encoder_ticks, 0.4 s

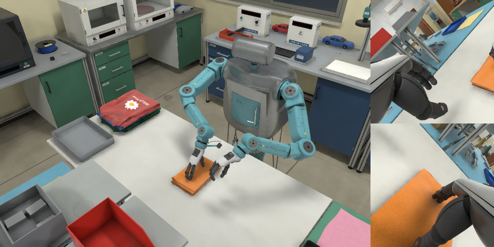R joints 89 4 -98 73 45 -65 77, 602 35 28, 0 0 -100, 100 9 0, 96, tips 15 -12 123, 21 105 124, 4 106 125. L joints 56 41 -40 104 35 -61 29, 635 204 142, 33 -9 -94, -90 25 -34, 41, tips 15 -19 124, 21 -74 125, 4 -75 125. Torso joints 249. Base. Camera 1415 830 1204, -55 -58 -60, -70 71 -4
3062,2097,928,2876,2560,1303,2924,96,15,-12,123,21,105,124,4,106,125,2688,2514,1592,3234,2446,1352,2381,41,15,-19,124,21,-74,125,4,-75,125,249,0,0,2048

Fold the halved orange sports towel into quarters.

3058,2096,927,2871,2558,1307,2924,96,15,-12,123,22,107,123,5,107,126,2689,2514,1592,3234,2446,1352,2380,40,15,-19,124,21,-75,125,4,-75,125,249,0,0,2048
